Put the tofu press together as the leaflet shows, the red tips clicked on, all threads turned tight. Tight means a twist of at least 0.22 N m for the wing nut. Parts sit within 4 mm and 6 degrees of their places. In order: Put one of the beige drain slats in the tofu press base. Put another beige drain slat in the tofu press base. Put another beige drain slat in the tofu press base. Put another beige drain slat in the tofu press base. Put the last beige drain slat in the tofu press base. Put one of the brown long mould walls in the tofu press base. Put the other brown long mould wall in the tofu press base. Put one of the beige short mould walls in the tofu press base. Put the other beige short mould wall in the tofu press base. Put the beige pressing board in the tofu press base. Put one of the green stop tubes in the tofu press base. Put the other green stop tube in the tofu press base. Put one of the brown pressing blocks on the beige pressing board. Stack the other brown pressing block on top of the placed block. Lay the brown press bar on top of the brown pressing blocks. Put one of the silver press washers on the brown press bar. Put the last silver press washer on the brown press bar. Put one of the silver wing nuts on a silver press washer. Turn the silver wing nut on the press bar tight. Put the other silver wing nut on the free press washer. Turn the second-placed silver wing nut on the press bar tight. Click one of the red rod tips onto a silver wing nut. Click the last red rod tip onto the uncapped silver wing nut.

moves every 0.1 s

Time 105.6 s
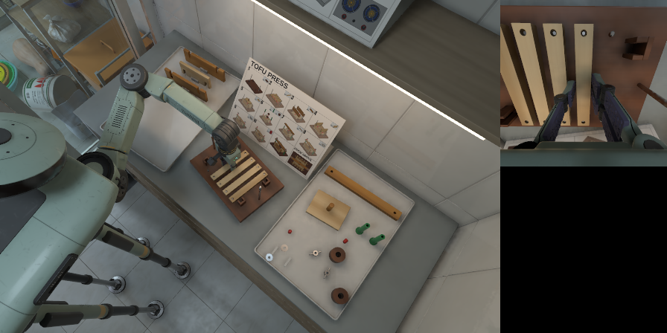C566 R480788381500600500436500577027e405725430

hold
R500497500
R500488500
R496480502500496500513
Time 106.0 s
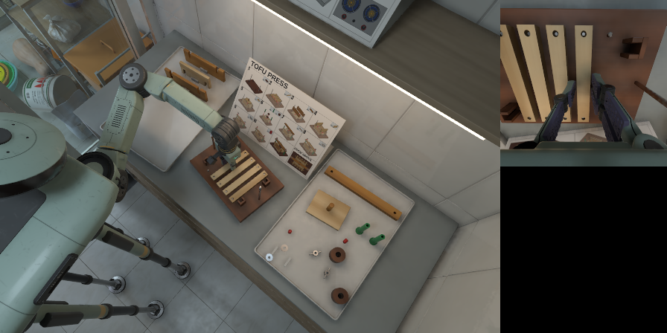C566 R480784381500600500435500576027e405724430

R487475505500487500500
R478476508500479500500
R474487510500475500500
R472497511500472500500
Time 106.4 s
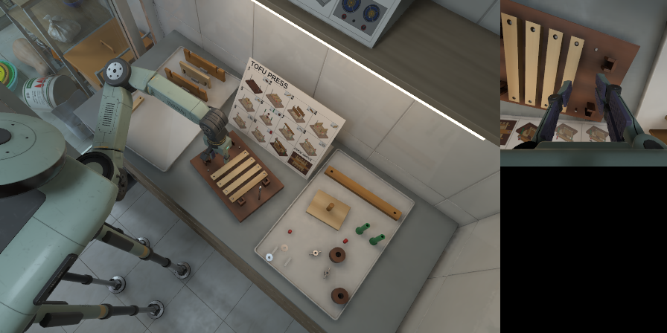C566 R472777384500600500417500556040e394718430

R472501512500472501500
R471502512499471501500
R471502512499471500500e466507502
R470502512500471500500e465511502
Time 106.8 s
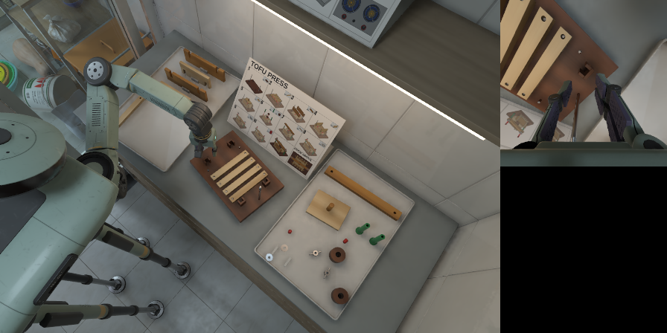C566 R458777389501600499401501510040e379717430

R470502512500472501500e465503498
R471501512500472501500
R470501513500472501500
R470502514500472501500
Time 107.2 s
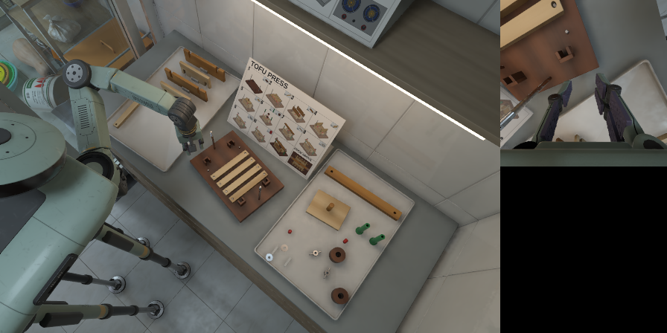C566 R445778395500600500405500468040e363717428

R470502515500471500500
R470502514500472500500
R469502515500471501500
R470502515500472501500
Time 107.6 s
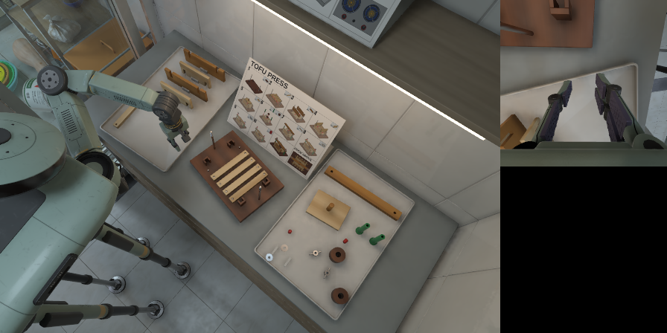C566 R432779401500600500428500431040e345715421

R470502516500472500500
R469502517500471500500
R469502517500472501500
R469502518500472501500e470513481
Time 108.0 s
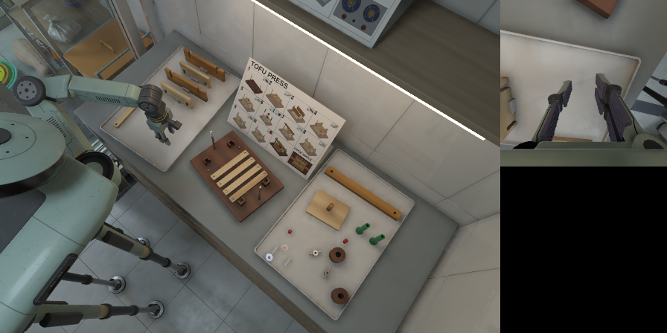C566 R420780407500600500459500409040e329715410

R469502519500472500500e471518481
R468502521500471500500e472509476
R467502522500472501500
R467502524500472501500
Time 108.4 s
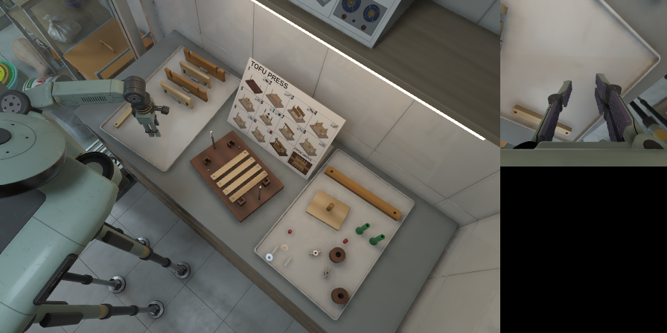C566 R404781417501600499505499400040e317720400

R466503526500471501500
R465503528501471501500
R465502529501472501500
R465502530500472500500
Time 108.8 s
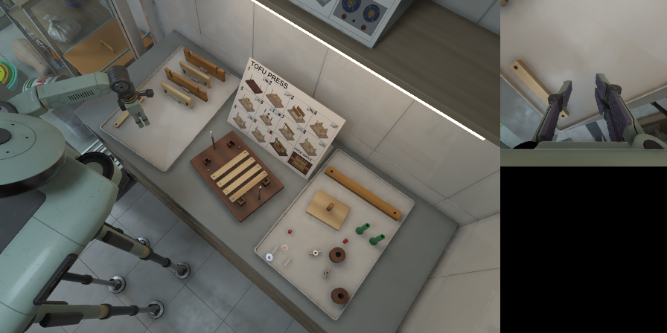C566 R389782430500600500547500412040e309719389

R465502530500472500500
R465503530501472501500
R466503530501472501500
R471505526500476501500
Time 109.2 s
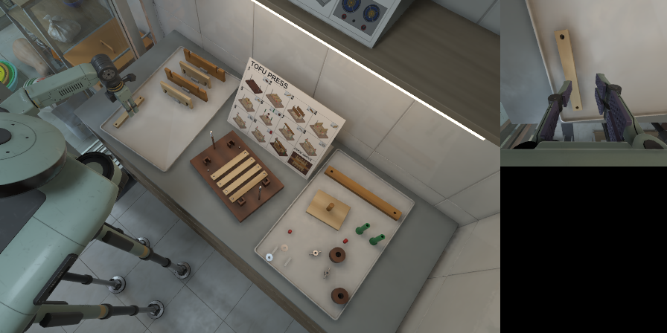C566 R374783443500600500579499439040e306719383

R482511515500486500500
R493513506501494500500
R498508502
hold
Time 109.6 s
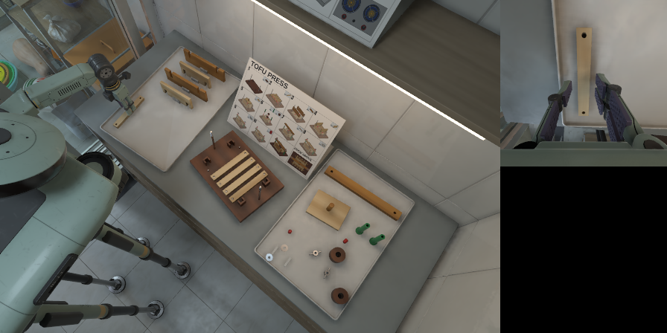C566 R370787445500600500584500446040e305720383

hold
hold
hold
R501507500
R501513500
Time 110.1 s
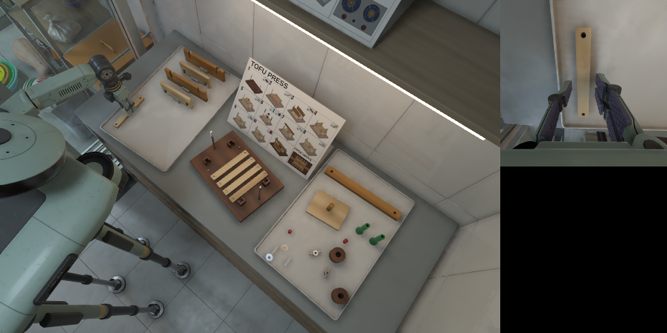C566 R371789445500600500584500446040e305721383

R500515500
R500513499
R500507500
R500502500
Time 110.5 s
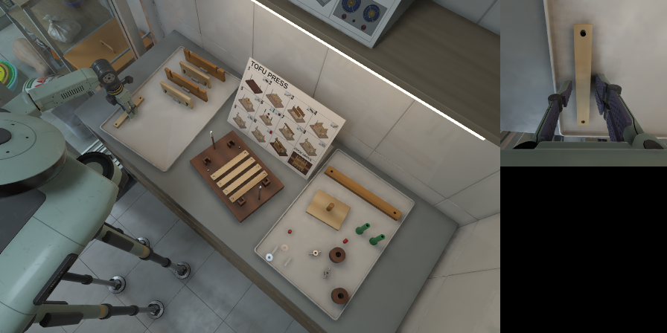C566 R371793445500600500584500446040e305723384

hold
R500500500500500500475
hold
hold
hold
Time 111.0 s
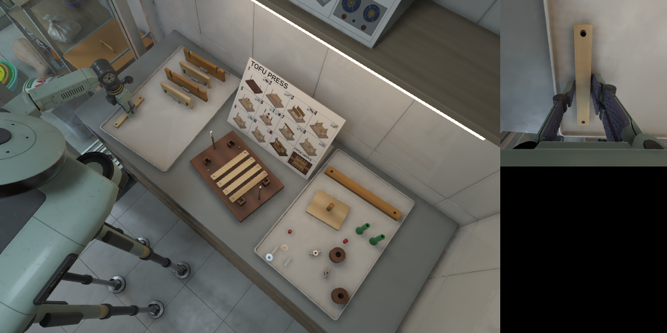C566 R371793445500600500584500446025e305723384

hold
hold
hold
hold
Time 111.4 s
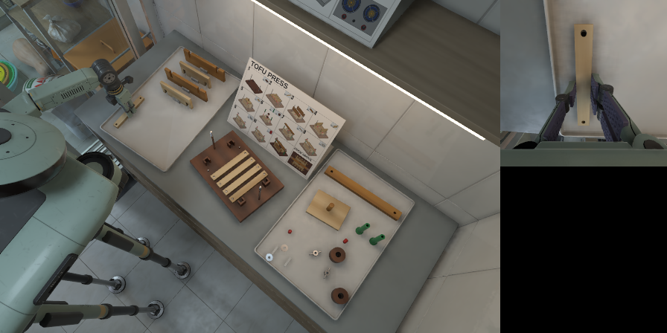C566 R371793445500600500584500446023e305723384

R500490500
R501477499
R503462496
R506450492500501500500
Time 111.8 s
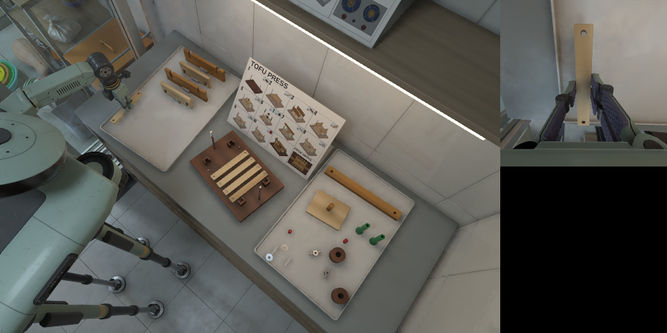C566 R371784445500600500584500446023e306718382

R514446485499502500500e503489498
R521446476499503500500e504493502
R528455467499504500500e506487501
R534465460499504500500e508484502
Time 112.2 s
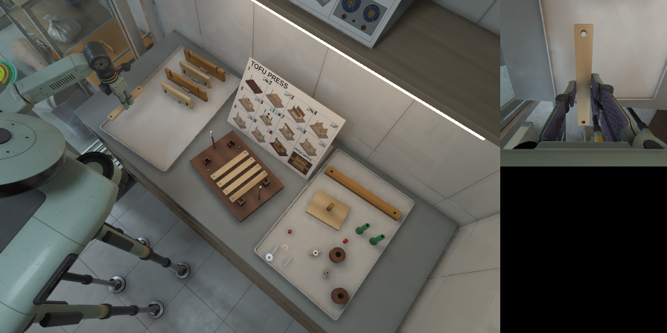C566 R380762435500600501582500443023e307712381

R539476454499505500500e508496512
R540484453499505500500e511497517
R544489453499505499500e517498527
R548490455499506499500e525496535
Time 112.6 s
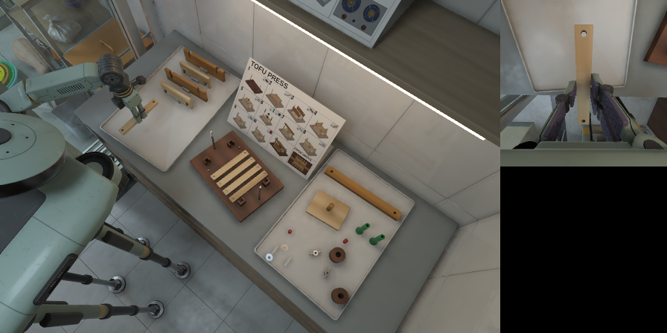C566 R397753415500600501578501437023e313709388

R551491460499506499500e535495543
R555490463499505499500e546487543
R556490469499505499500e555487543
R559490472499505499500e566493547
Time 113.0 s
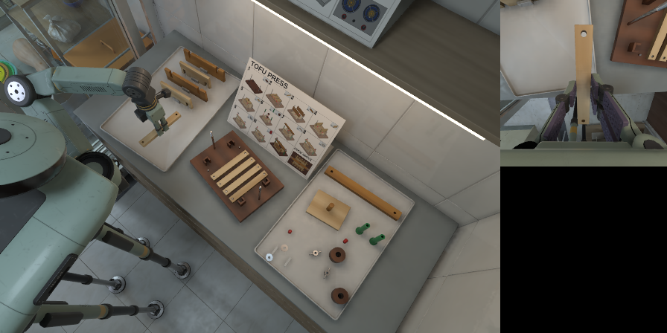C566 R423748398500600501572500430023e331704406

R562490478500504499500e575500547
R564492484500504499500e579504540
R566496486500504499500e579503528
R563502489500504499500e573506519
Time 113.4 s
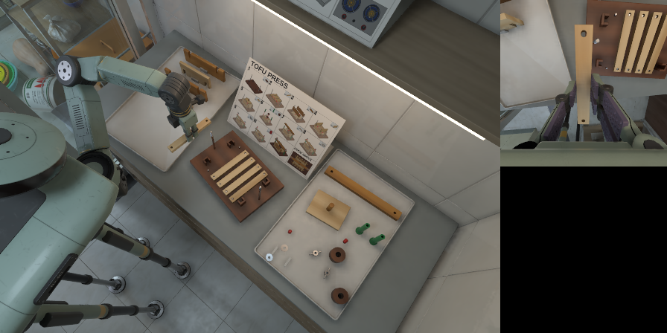C566 R447745392500600501568500427023e365704422

R559516491500503499500e566514515
R553532492500503499500e555516510
R542547494e539517507
R530557495500502498500e527521507
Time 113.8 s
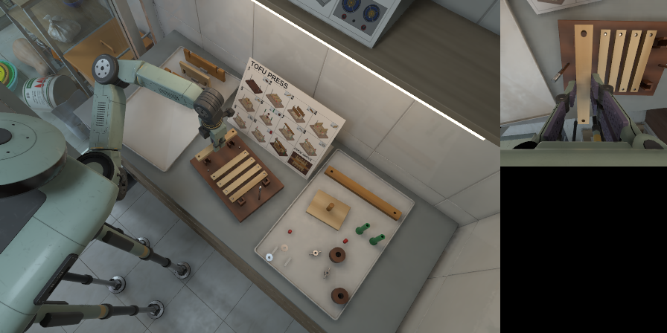C566 R470758389499600500565501424023e389710427

R517557497e515524508
R509553499e509522507
R504542500e504518506
R501528499e502513504
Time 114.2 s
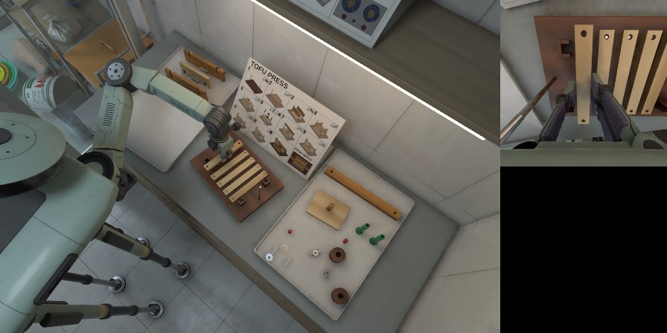C566 R475781388501600500564500423023e394719430

R500514499
hold
hold
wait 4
R500501501
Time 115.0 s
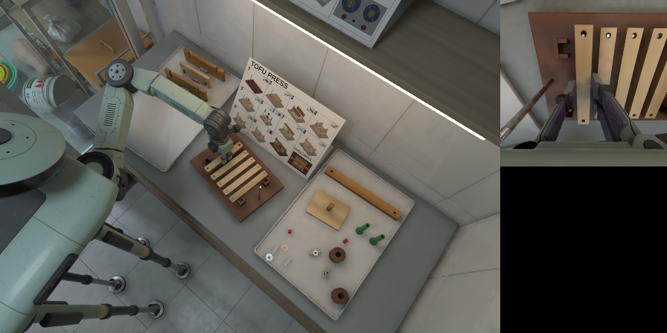C566 R475783388501600500564499423023e394720430

R500503501500500501500
R500505500
R500505500
R499505500
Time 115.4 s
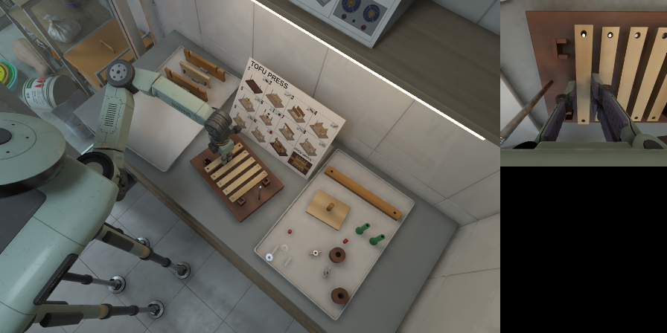C566 R475784388500600500564500423023e395721431

R499505500
R500505500
R501505500
R500503500
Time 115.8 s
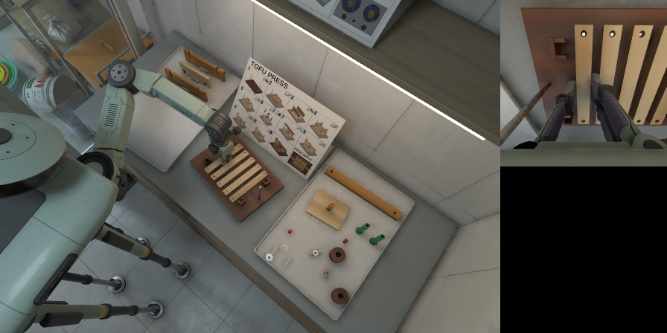C566 R475787388500600500564500423023e395722431

hold
hold
R500501500500500500510
R500501500500500500504
R500496500
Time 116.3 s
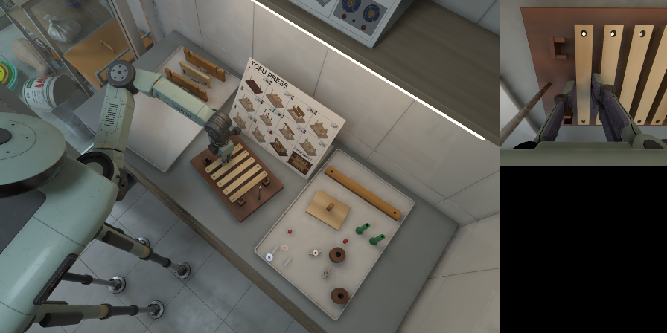C566 R475787388500600500564500423028e395722431

R500485500
R501476506500502500507
R503470514500505500500
R506474530500511500500
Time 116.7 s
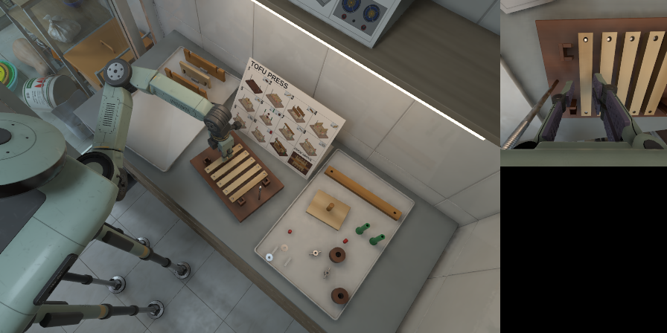C566 R475780390500600500562500422032e393719430

R510486547500518500500
R510495559500522500500
R508498561500523500500
R504498562501523500500
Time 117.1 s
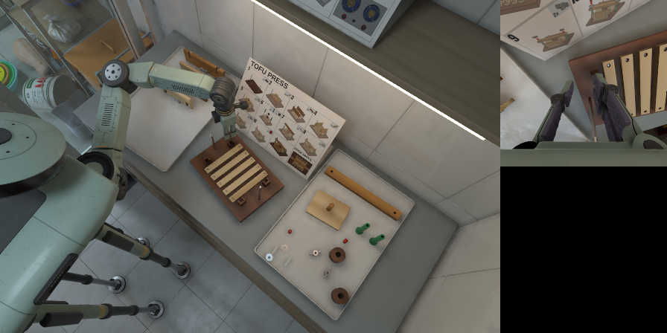C566 R479773414501600499535499406034e390723432

R500498564501524500500
R494498562501524500500
R487497561501525500500
R479497557501524500500
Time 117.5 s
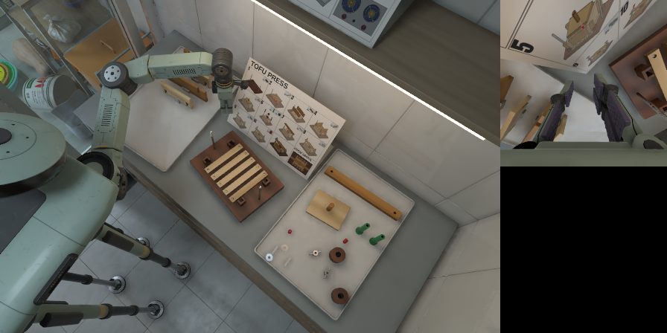C566 R477772438500600499504499400034e387727433

R469497554501523500500
R460496547501521500500e470497499
R452496538501519500500e461492496
R446497533501517500500e458495495
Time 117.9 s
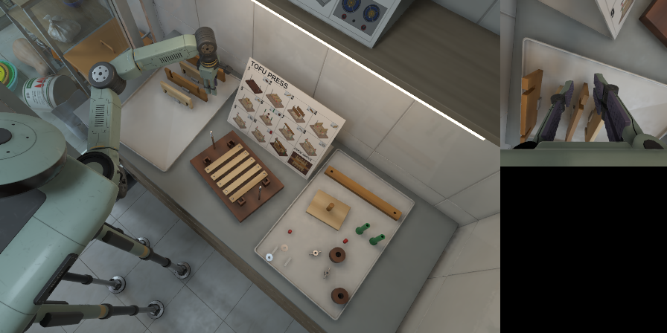C566 R462771459500600499471499404034e375726432

R444498530501516500500
R447498527500515500500
R451498524500513501500
R464503517500510501500
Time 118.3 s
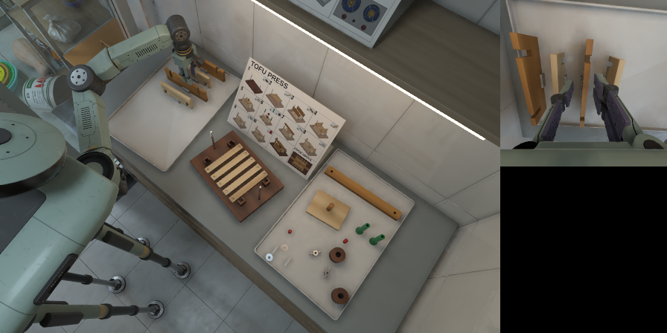C566 R436770473500600500448500415034e359727430

R481510509
R492512504500502500500
R498507501
hold
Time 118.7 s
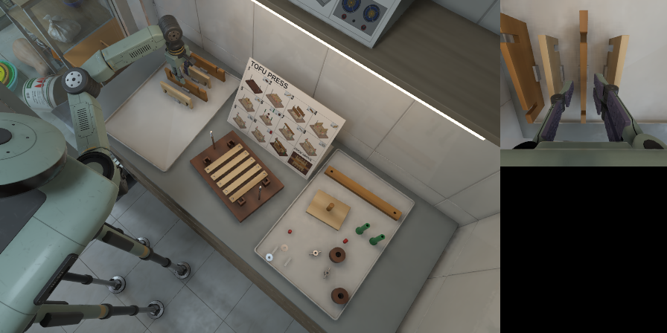C566 R431773475500600500443500418034e355729429

hold
hold
hold
R500506500
R500512501
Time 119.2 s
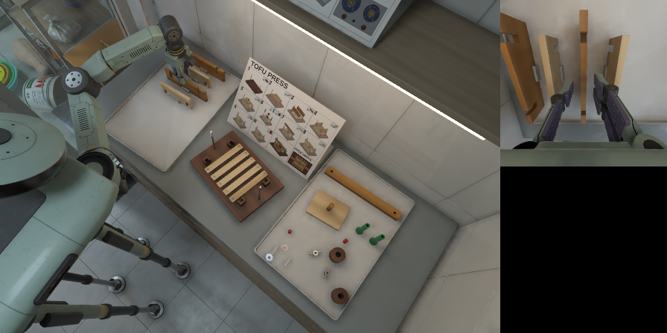C566 R431773475500600500443500418034e355730429

R500516501
R500516500
R499515500
R500512500
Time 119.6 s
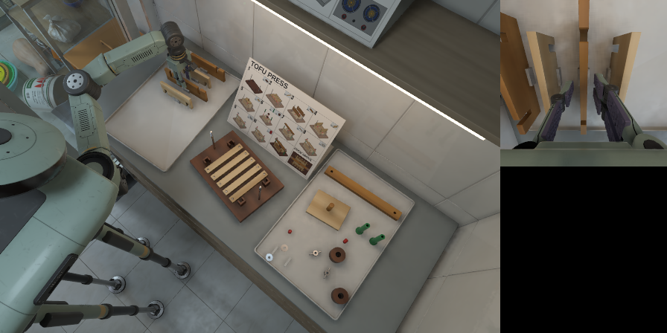C566 R431781475500600500443500418034e354733429

R500507500
hold
hold
R500500500500500500472
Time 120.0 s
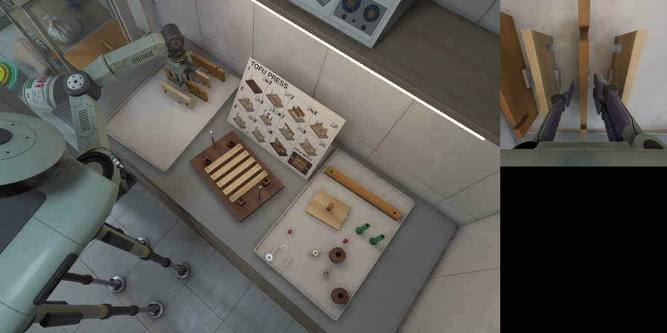C566 R431783475500600500443500418034e354734429

hold
hold
hold
hold
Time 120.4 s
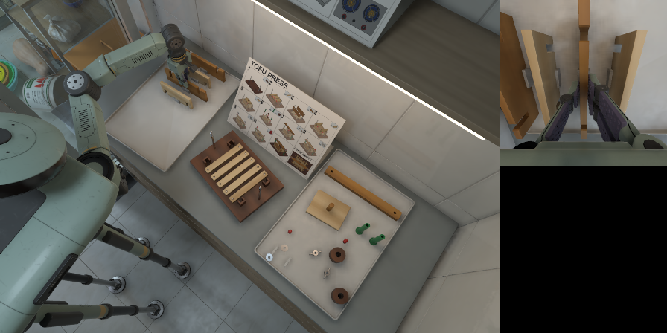C566 R431783475500600500443500418012e354734429

hold
hold
hold
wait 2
R500489500
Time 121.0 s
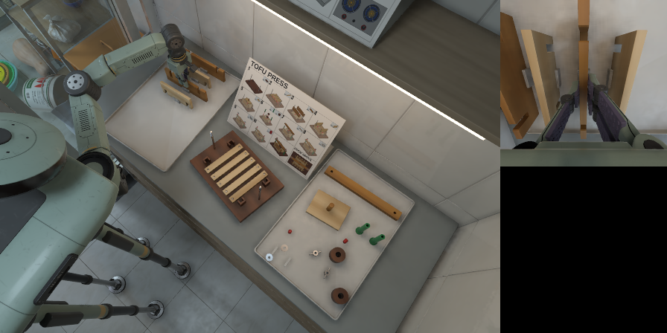C566 R431783475500600500443500418012e354734429

R500477499
R500461495
R500452488500501500500e501469493
R501451473500502500500e495462488
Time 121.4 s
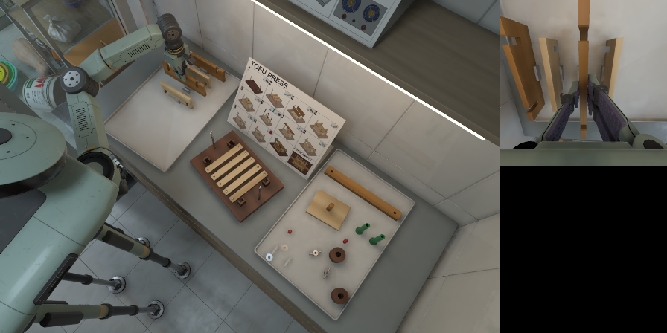C566 R431768473501600500443500418012e354725428

R501459457500503500500e488469486
R501476445500504500500
R501491438499505500500
R503500435498505500500
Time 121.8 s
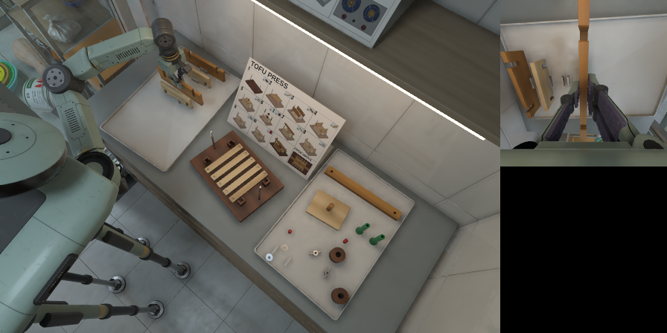C566 R431756454501600501439501421012e348716422

R505503435498505500500
R509505436499505500500
R513506436499504500500e506500503
R518505436499504500500e516499507
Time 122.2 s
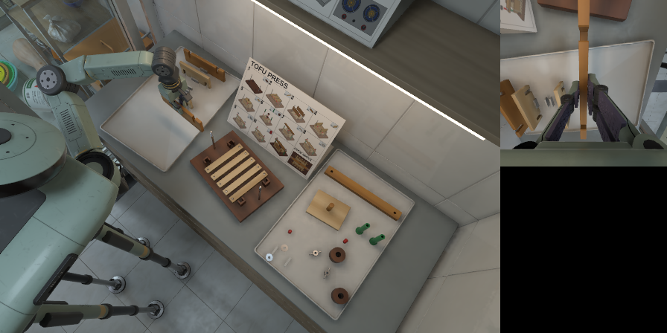C566 R435758423501600501433501426012e346714421

R522505439499505500500e524493508
R527505439498505500500e535488508
R532505441498504499500e545493511
R537505444499504499500e559504516
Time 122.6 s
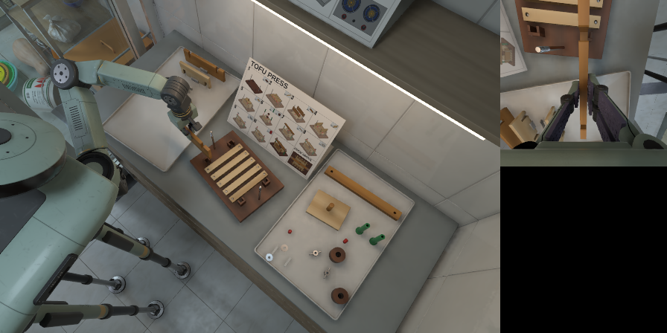C566 R446760397500600500429500430012e361710424

R541505447499504499500e567505513
R543505450499503499500e572508508
R544505451499503499500e573506501
R541505454499503499500e566502494
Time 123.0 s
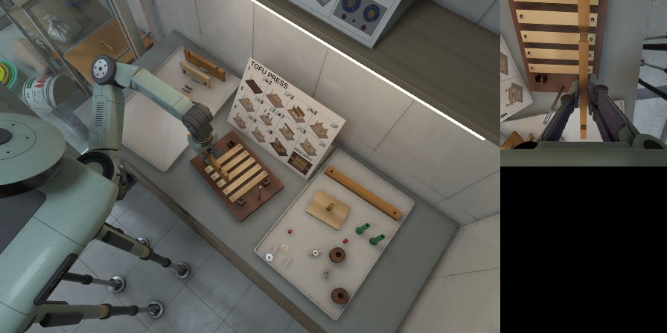C566 R462762378500600500426500433012e391712428

R536506460499503499500e560510492
R523511474e540516496
R511516488e519513499
R504511497
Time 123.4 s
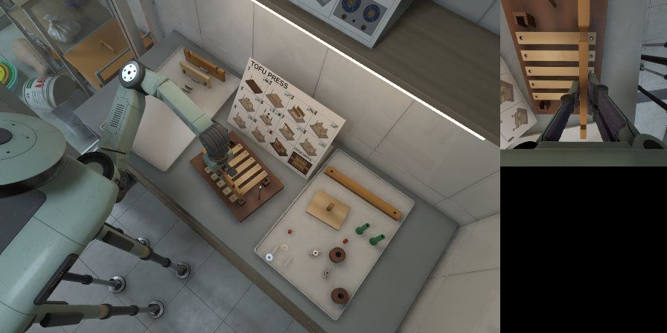C566 R475767364500600499423500436012e409716426

R501504499
hold
R500500500
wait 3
R500501500
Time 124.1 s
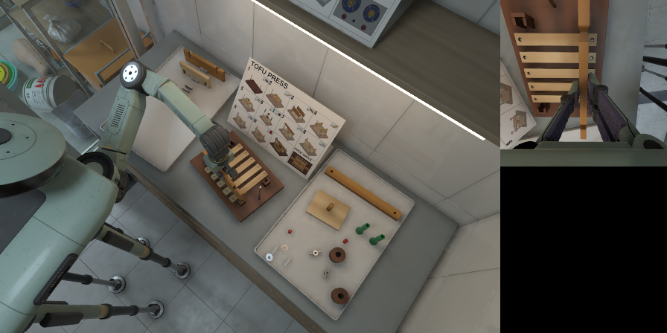C566 R475768364501600499423500436012e409716426

R500503500
R500505499
R500505499
R500505500
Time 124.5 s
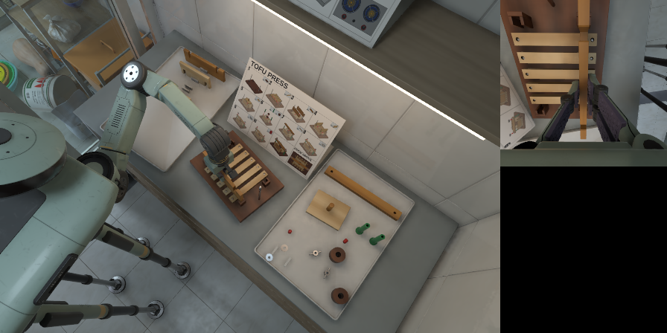C566 R475769363501600499423500436012e409717426

R500505500
R500505500
R500505500
R500506500
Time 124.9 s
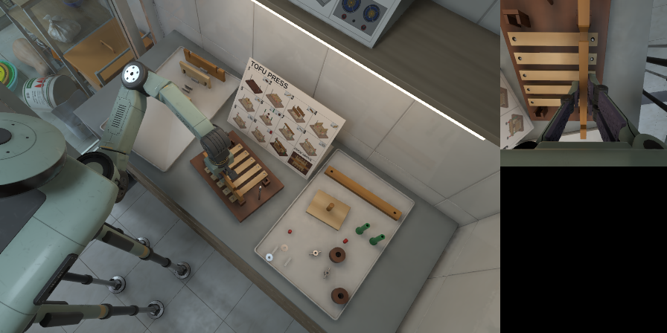C566 R475772363501600499423500436012e409718426

R500506500
R500504500
hold
hold
R500500500
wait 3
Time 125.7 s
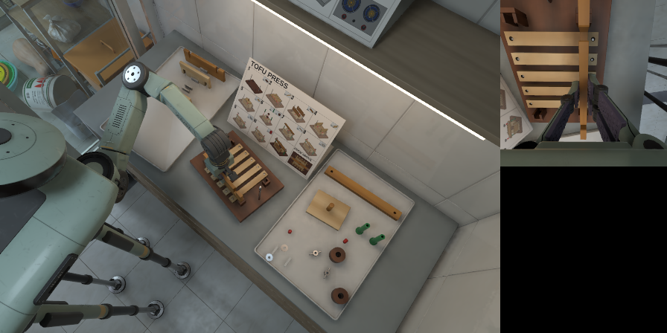C566 R475774363501600499423500436012e410719426

R500500500500500500510
hold
hold
hold
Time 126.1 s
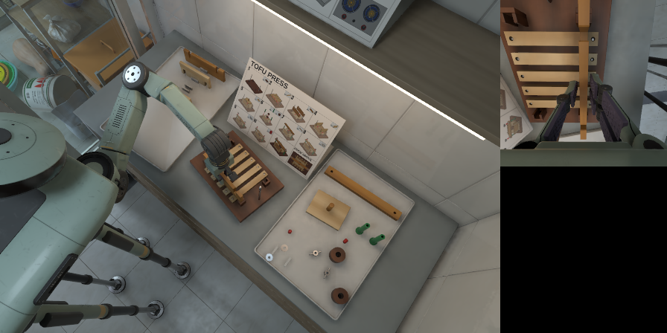C566 R475774363501600499423500436022e410719426

R500496500
R500487500
R501477504500500500512
R502467513500499500500
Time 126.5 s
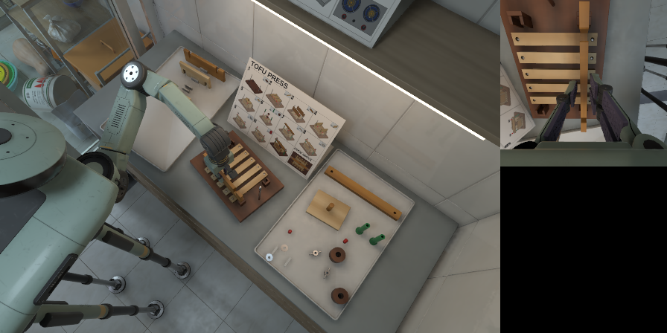C566 R475768364501600499423500436022e409716426

R503468527500498500500
R506483547500497500500
R507499559500496501500
R506505564500496501500
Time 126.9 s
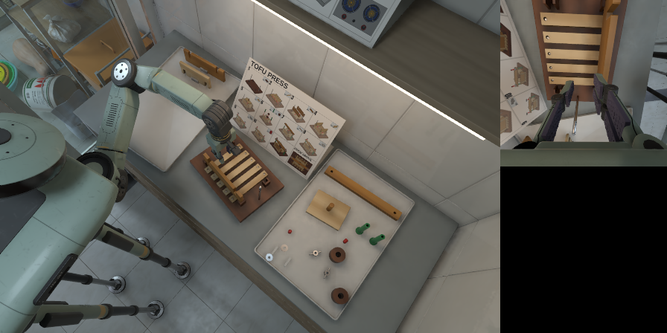C566 R477760382501600499426500432034e401717428

R504505564501496500500
R503505566501496500500
R502506567501496500500
R500506565501496500500
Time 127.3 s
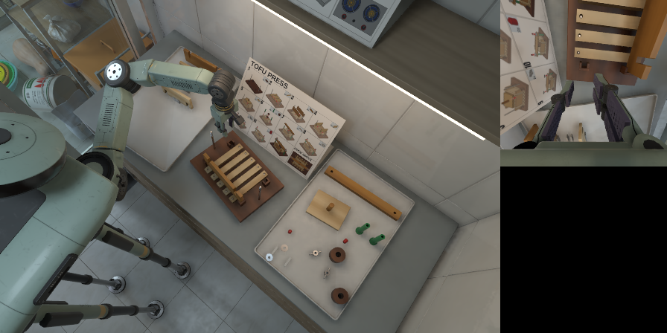C566 R479762410500600499430499428034e393721431

R498506565501496500500e487502502
R495506564501496500500e488494499
R492505564501496500500e489495499
R489505564502497500500e493502501
